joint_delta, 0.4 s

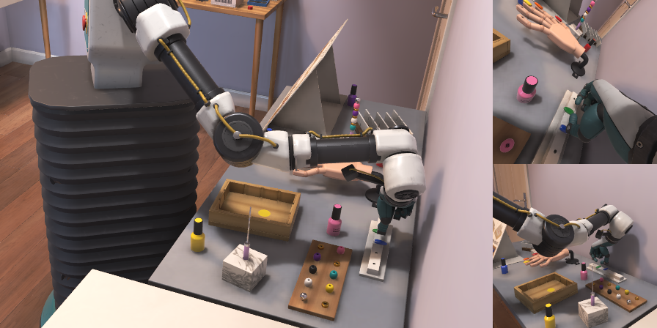R joints 33 44 64 75 -87 -72, 492 -476 39, 1 2 -100, 56 83 3, 10, tips 17 29 106, 18 65 108, 6 43 74, -10 40 66, -21 39 60. Torso joints 295. Camera -132 -1349 761, 28 82 -50, 96 -28 7

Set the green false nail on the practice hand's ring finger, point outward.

R504481469483514475501t501500501i500500500m500500499r500500500l500500500
